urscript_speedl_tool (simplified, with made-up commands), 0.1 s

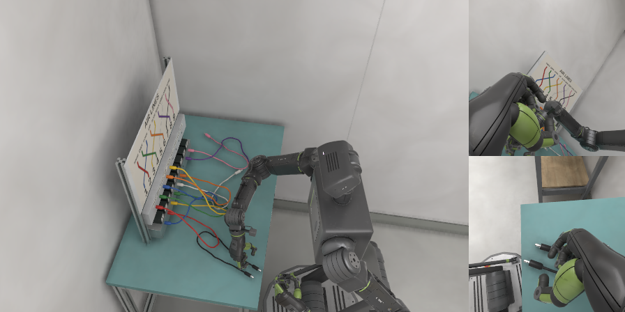R 44 1692 848, 57 82 0, -53 37 -76, 17, tips 17 25 106, 17 69 108, 6 44 74, -10 40 66, -21 39 60. L 161 1497 693, -8 -9 99, 87 49 11, 17, tips 17 -25 106, 17 -69 108, 6 -44 75, -10 -40 66, -21 -39 59. Base. Camera 1746, -1 77 64, 100 2 0

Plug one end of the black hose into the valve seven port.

right: speedl(in_tool([-0.003, 0.003, 0.004, 0.03, 0.00, 0.02]), a=5)
right: rq_move(210)
right: set_thumb([0.000, 0.000, 0.000])
right: set_index([0.000, 0.000, 0.000])
right: set_middle([0.000, 0.000, 0.000])
right: set_ring([0.000, 0.000, 0.000])
right: set_little([0.000, 0.000, 0.000])
left: speedl(in_tool([0.000, 0.000, 0.000, 0.00, 0.00, 0.00]), a=5)
left: rq_move(210)
left: set_thumb([0.000, 0.000, 0.000])
left: set_index([0.000, 0.000, 0.000])
left: set_middle([0.000, 0.000, 0.000])
left: set_ring([0.000, 0.000, 0.000])
left: set_little([0.000, 0.000, 0.000])
set_base([0.000, 0.000, 0.00])
